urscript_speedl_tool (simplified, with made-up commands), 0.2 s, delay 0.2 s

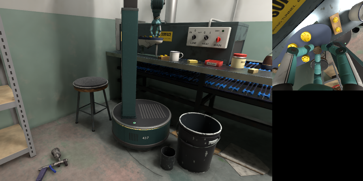R 191 27 1587, 0 100 -1, -33 -1 -94, 25, tips 0 -21 153, 18 10 152, -18 10 152. Base. Camera 910, 1 35 94, 100 -3 0

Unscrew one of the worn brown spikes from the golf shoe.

speedl(in_tool([0.000, 0.000, 0.000, 0.01, -0.01, -0.01]), a=5)
rq_move(201)
set_thumb([0.000, -0.005, 0.000])
set_index([0.005, 0.003, 0.000])
set_middle([-0.005, 0.003, 0.000])
set_base([0.000, 0.000, 0.00])
